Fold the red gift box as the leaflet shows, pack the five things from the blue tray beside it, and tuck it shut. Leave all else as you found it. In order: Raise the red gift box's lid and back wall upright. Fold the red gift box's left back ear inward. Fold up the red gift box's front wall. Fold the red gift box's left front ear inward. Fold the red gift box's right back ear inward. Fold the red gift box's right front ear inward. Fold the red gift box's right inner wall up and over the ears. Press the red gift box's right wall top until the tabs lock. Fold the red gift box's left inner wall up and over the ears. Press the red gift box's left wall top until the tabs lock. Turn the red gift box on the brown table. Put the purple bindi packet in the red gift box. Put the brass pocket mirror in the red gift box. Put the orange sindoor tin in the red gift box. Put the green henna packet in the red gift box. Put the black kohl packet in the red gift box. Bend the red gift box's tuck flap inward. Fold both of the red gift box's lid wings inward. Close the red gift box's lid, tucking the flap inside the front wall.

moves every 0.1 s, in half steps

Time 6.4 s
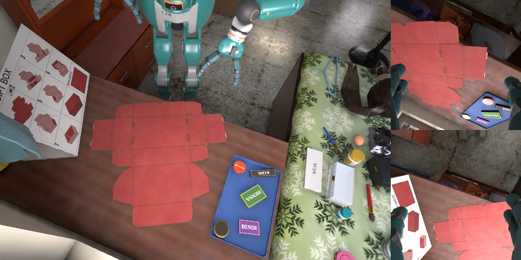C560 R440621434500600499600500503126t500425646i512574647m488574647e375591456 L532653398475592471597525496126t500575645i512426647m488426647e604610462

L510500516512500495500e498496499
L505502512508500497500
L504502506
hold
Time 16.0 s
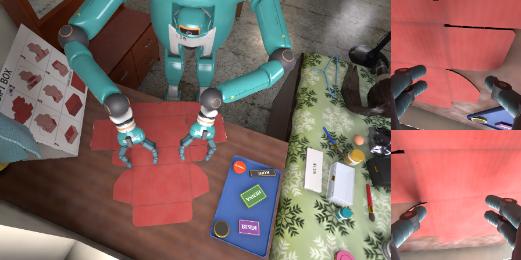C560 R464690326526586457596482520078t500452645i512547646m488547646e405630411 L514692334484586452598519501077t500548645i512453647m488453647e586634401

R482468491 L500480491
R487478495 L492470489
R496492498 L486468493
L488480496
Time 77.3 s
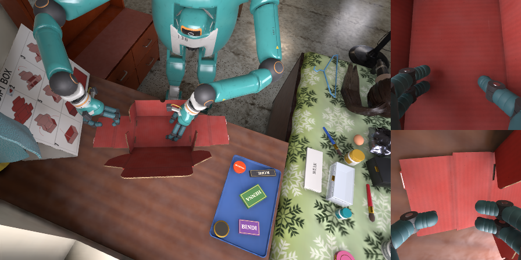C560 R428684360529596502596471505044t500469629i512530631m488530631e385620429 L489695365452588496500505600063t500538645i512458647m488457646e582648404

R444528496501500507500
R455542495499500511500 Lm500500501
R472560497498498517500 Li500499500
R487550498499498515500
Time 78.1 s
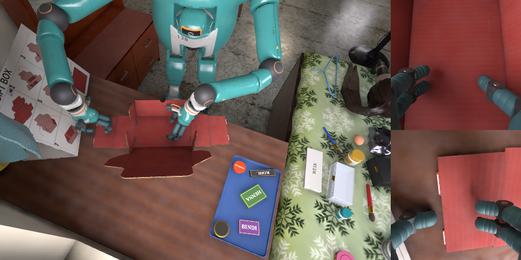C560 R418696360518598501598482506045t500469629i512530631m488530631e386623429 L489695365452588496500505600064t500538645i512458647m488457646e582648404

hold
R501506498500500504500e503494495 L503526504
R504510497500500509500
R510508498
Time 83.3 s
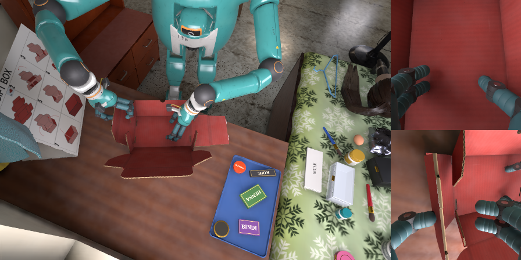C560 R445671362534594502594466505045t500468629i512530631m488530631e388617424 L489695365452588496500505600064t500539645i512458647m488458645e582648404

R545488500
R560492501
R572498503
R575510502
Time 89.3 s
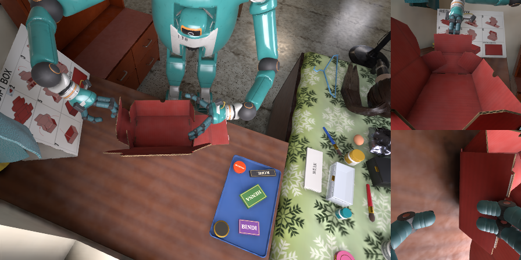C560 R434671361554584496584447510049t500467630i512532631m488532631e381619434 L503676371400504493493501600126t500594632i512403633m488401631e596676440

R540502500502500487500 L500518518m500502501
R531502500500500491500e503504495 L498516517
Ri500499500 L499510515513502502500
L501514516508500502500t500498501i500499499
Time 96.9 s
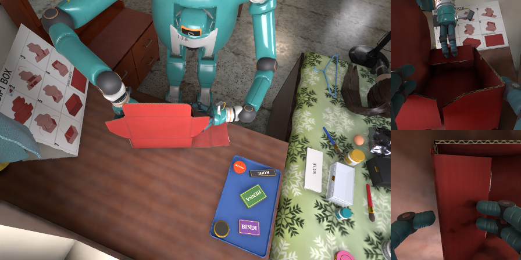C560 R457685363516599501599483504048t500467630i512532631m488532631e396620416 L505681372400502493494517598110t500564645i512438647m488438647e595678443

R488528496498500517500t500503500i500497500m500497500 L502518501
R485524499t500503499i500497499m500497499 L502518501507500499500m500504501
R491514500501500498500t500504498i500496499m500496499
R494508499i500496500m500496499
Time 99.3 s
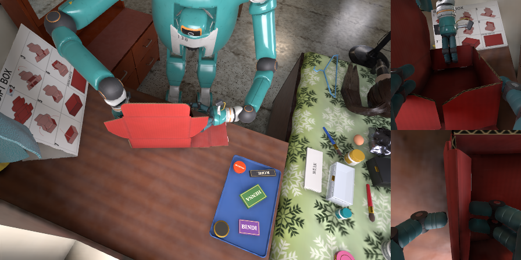C560 R453691363514599501599486504023t500482626i512522629m488521629e395623418 L505681372400503494494518598109t500564646i512438647m488437647e595678442

Rt500504499m500493498
Rt500504499i500492497m500492498
Rt500505499i500491497m500492498
Rt500505499i500490497m500491497 Lt500500501
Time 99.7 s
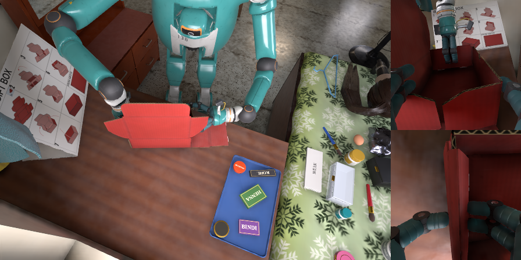C560 R453691363514599501599486504018t500484626i512520630m488520630e395623418 L505681372400503494494518598109t500564645i512438647m488437647e595678442

Rt500506498i500490496m500490496
Rt500507498i500489496m500489496
Rt500508497i500488495
Rm500488495
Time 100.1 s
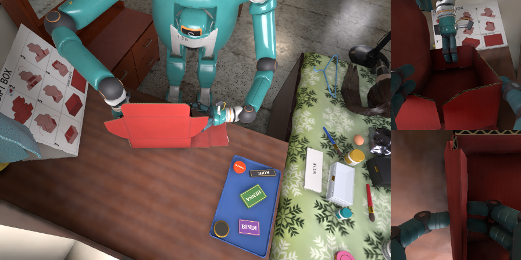C560 R452691362514599501599486504016t500485626i512519631m488518630e395623418 L505681372400503494494518598110t500564646i512438647m488437647e595678442

Rt500509496i500487494m500488494
Rm500487494
hold
R498504499t500510495i500486493m500487493
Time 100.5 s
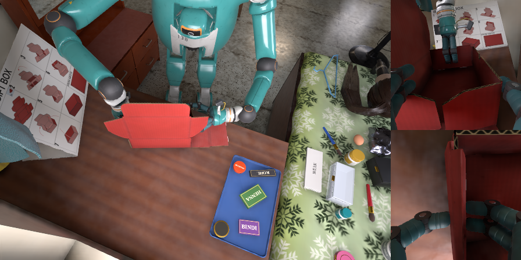C560 R452691362514599501599486504015t500486626i512518631m488517631e395623418 L505681372400503494494518598110t500564646i512438647m488437647e595678442

L500516500
Rt500511495i500486492m500486492 L494506499512500499500
L482492500514502498500t500498500i500501500
Rt500512495i500485492m500485492 L469474495513502493500t500490500i500509500m500511500
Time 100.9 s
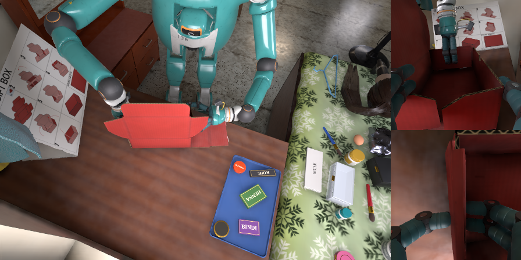C560 R452692362514599501599486504013t500487626i512517631m488517630e395623418 L503681372400504494495515599109t500564646i512438647m488438647e595677441

L457458492509502482500t500491501i500506501m500507501
Rt500513494i500484491m500485491 L442464486505502478500t500479502i500515502m500514502
L427484481504500479500t500467499i500522501m500522501
Rt500515491i500484491m500486492 L414498479502500487500t500468498i500522500m500521500
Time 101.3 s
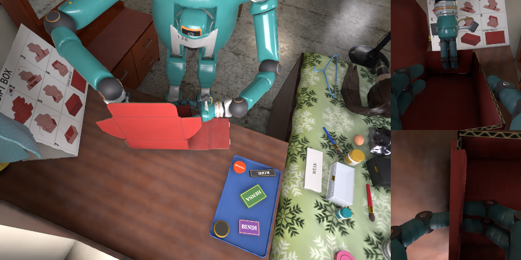C560 R452691362514599500599486503010t500487627i512515630m488512629e395623418 L491675369402518496498511599074t500545647i512454649m488455649e593672430

L407500480499500493500t500472494i500521496m500521496
L403500480500498496500t500472492i500518495m500518495
Rt500517490i500484491m500491495 L398498480500496496500t500477493i500511496m500512496
Ri500487493m500491496 L395502482t500485496i500501499m500501499
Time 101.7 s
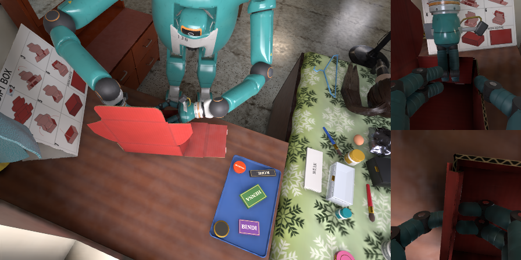C560 R449691361513599500599487502008t500484629i512511628m488507626e395623418 L475674367403523499501510599040t500533644i512476645m488476644e580668421

Rt500519488i500486493m500491496 L392510488500496500500t500509502i500486502m500485502
Rm500486493 L416510493t500529505i500474503m500474503e437488483
Rt500516489 L436512499t500530504i500475502m500476502e449490490
Rm500486492 L463508497t500520501i500483500
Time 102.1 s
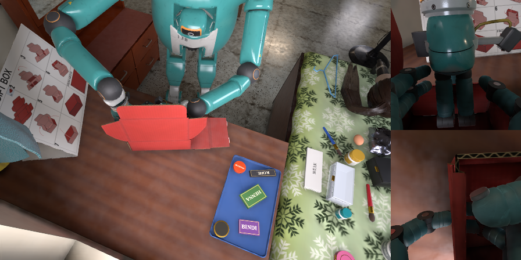C560 R452692362514599501599486504004t500488629i512509629m488509628e395623418 L454676364403524497500510599071t500544646i512455647m488456647e565665417

L487502498t500509500i500493500
Lt500503500i500498500
hold
hold
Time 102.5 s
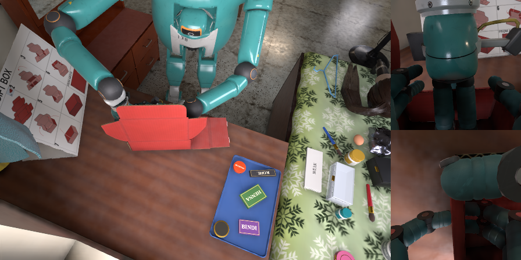C560 R452692362514599501599486504004t500488629i512509629m488509628e395623418 L452676364403524496499511599087t500553646i512448647m488449647e564665417

hold
Rt500514491i500489494m500488493 L500512500
Rt500511493i500491495m500491494 L501522498
Rt500509495i500493496m500492495 L505530498
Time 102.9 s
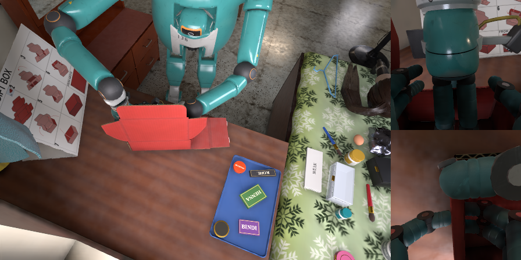C560 R452692362514599500599486504004t500488629i512509629m488509628e395623418 L452677364403523496499510599087t500553646i512448647m488449647e563665417

Rt500508496i500494497m500493496 L511540501
Rt500506497i500495497 L509540500t500499500
Ri500495497
Rt500505498 L505538498
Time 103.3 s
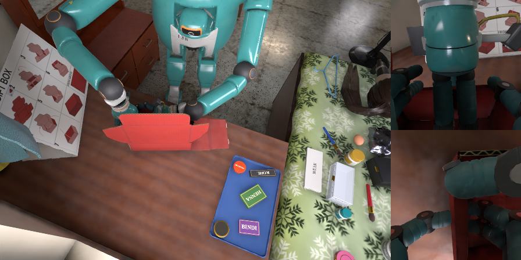C560 R452692362514599501599486504005t500488629i512510630m488510629e396623418 L453678364402521497499509600086t500551646i512448647m488448646e563666418

Rt500504499i500495497 Lt500501500
hold
Rm500493495 Lm500502501
Rt500504499i500496497
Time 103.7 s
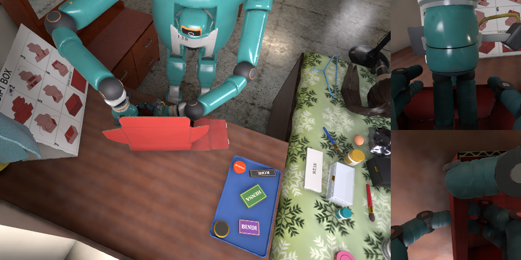C560 R452692363514599501599486504006t500487629i512510630m488509629e396623417 L453678364402521497499509600086t500552645i512448647m488448646e563666418

Lt500501500
R498502499500500500500t500503500m500494496
R496502498501500507500t500502500i500496498 L507542499t500501500
R494502499501500512500 L510546498
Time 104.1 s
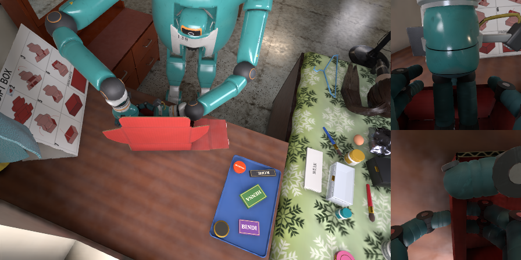C560 R452692363510599501599490505006t500487629i512510630m488509628e396623417 L453678364402521496498510600086t500552645i512448647m488448647e563666418

R494500499501500503500i500497498m500495496 L510546498m500502500
R492500498500500491500m500495497
R492500498500502491500 L507546499t500502500
R493500496500502496500m500495497
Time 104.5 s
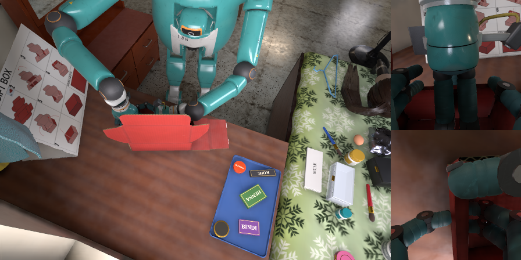C560 R452692363514599501599486504006t500487629i512511630m488510629e396623417 L453678364402521496498510600086t500552645i512448647m488448647e563667419

hold
Rm500495497 Lm500503500
Rt500503499i500495497m500493495 L508542497t500501500m500502500
R495500497499500506500t500509496i500490494m500488492 L510524494t500495500i500504500m500505500
R495500497500500513500m500489493 L515502488498500490500t500488500i500509500m500509500
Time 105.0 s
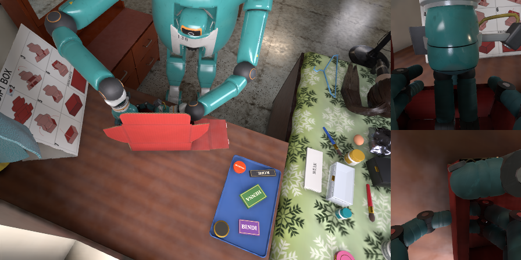C560 R452692363512599501599488505005t500488629i512510630m488510629e396623417 L453678364402521497499509600086t500552645i512449647m488449646e563666418

Rt500503499i500497498m500496498 L543482486497500487500t500478499i500516500m500517500
Rt500498500i500501500m500501500 L574466491497500483500t500469495i500522498m500524498
Rt500497500i500503501m500503501 L588456504499500475500t500472493i500523496m500523496
Rt500496500i500504500m500504500 L597458509502500465500t500513501i500492500m500491500
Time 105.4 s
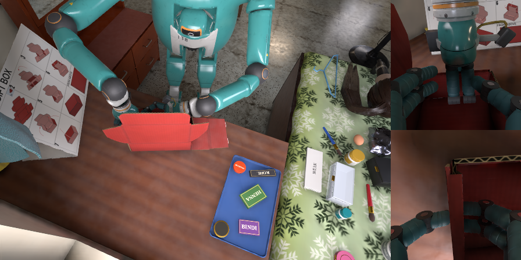C560 R451692362508600501600492504009t500486629i512512630m488511629e397623416 L467672362406534496500510599033t500522642i512472645m488472645e577662414

Rt500496500i500505500m500504500 L578466510503500468500e575444471
Rt500489500i500512500m500512501 L538484506502500483500t500522503m500484502
Rt500487501i500514500m500514501 L508498502501502494500
Rm500511501
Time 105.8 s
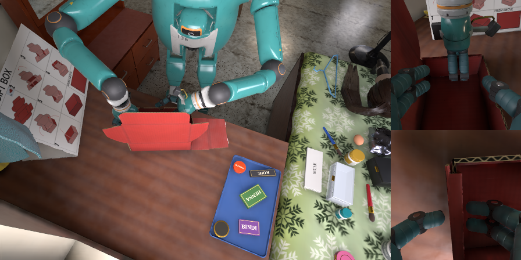C560 R451692362508600501600492504029t500476630i512522630m488522630e397623416 L478668364413548496501509600070t500545645i512457647m488457647e587655410

hold
R500500500 L502500501
Rt500500499 L521490504501500489500
L548478507501498476500t500498500i500502500m500502500
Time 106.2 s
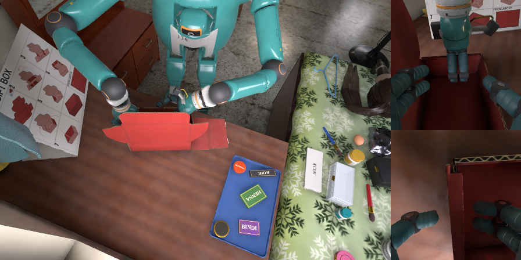C560 R451692362508600501600492504040t500471630i512528630m488527630e397622416 L479667364414551497502509600072t500545645i512457647m488457647e588653409

L570470509499500466500t500490500i500510500m500510500
R502502501t500499500i500501500m500502500 L579466509498506461500t500488500i500512500m500512500
R502486501t500493504i500510508m500510508 L571470502489518461500t500499500i500501500m500501500
R504462502499500497500t500489512i500514515m500514515 L554478496475532465500t500489498i500508499m500508499
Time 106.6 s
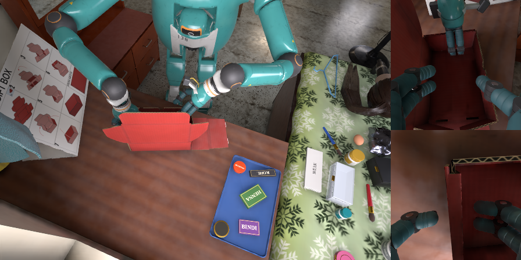C560 R452690362508600501600492504044t500469630i512531632m488530633e397622416 L495660365431572497509512599054t500536645i512465647m488465647e597639404

R504434500498500495500t500488513 L541484494468540470500t500495500i500504500m500504500
R506414501502502492500i500506507m500506507 L537486494468544470500t500489499i500509499m500509499
R508418497505512491500t500496504m500502502 L538486492468544470500t500501501i500500501m500501500
R509444496509526491500 L538486492465544471500i500500501
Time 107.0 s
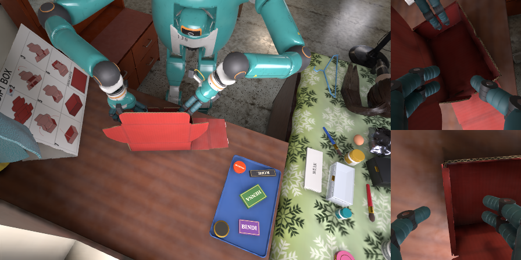C560 R453674362513599501599487501069t500457644i512543645m488543645e394615417 L504657363447585497544530585040t500528645i512471646m488471646e597629400

R507470495513540491500 L539488493465544471500
R507486495517550488500 L539488493467544472500t500501500
R507494495519556489500 L534490490469540473500
R508496493519556489500e501500498 L523494485470536476500
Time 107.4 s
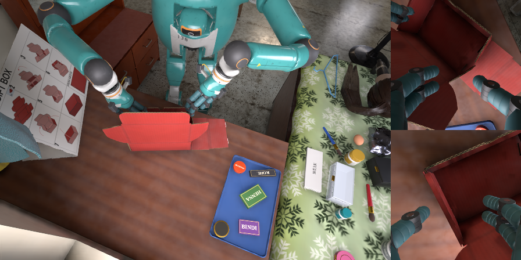C560 R455669361522597506592481465070t500457644i512543646m488543645e395615416 L513655361464593489574536557045t500531645i512470647m488470646e599621399

R508498493519556489500e500498500 L506502476480526483500
R507498495519556489500 L488510467491512491500
R507496495518556491500 L484510474497504496500
R507498495518556491500 L490506488
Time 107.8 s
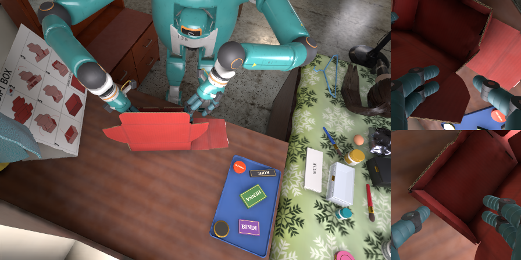C560 R457668360533594508567483428070t500457644i512543646m488543645e395615416 L513656356470594485584534543045t500531645i512470647m488470646e595619397

R509496496519556489500
R508494497519556489500
R509496496516556490500
R513500497516554490500
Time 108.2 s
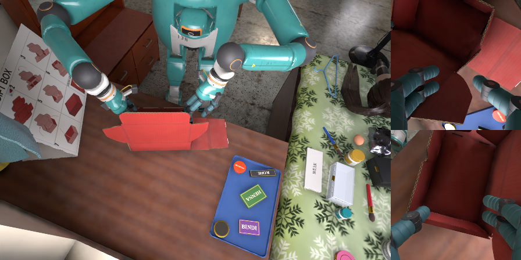C560 R459667359543590505530491405070t500457644i512543646m488543645e393616419 L512656355470594484584534543045t500531645i512470647m488470646e595619396

R530518499513540491500
R553538502507522495500e515518488
R555562501
R542578501500502500500
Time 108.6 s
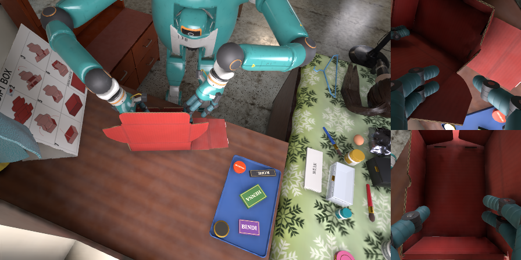C560 R467673359547588502510497401070t500456644i512543646m488543645e395621417 L512656355470594484583534543045t500531645i512470647m488470646e595619396

R521584502
R508576502 L499500502
R501558503
R499534502
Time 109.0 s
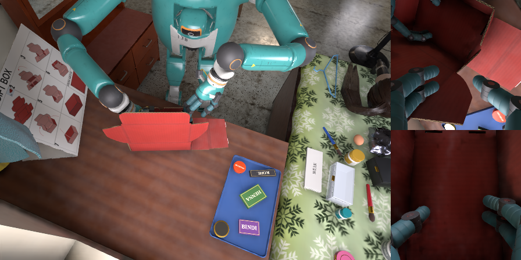C560 R471691359547588502510497401070t500457644i512543646m488543645e399629417 L512656355470594484583534543045t500531645i512470647m488470646e595619396

R498522499 L501502485
R498522499 L500502464
R499522502 L499500454
L499500450
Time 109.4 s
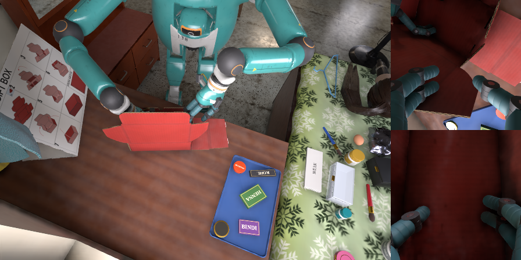C560 R471693359547588500509495401069t500456644i512543646m488541644e399630417 L512656350470594485583534543045t500531645i512470647m488470646e592618395

L501502449
Rt500499501m500503502 L503504450
L504504448
Rm500504502 L504504448
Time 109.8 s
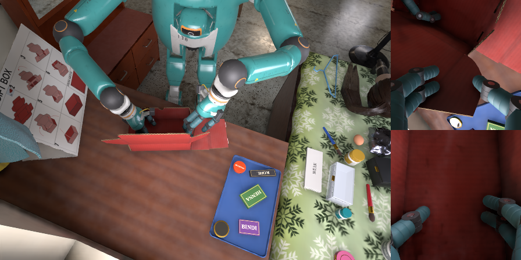C560 R471693359547588500509495401069t500457644i512543646m488541644e399630417 L513657339470594485584534543044t500531645i512470647m488471646e587617394

L506502462m500498501
hold
Rt500498500m500505502 L504502509
L510506537e537504510
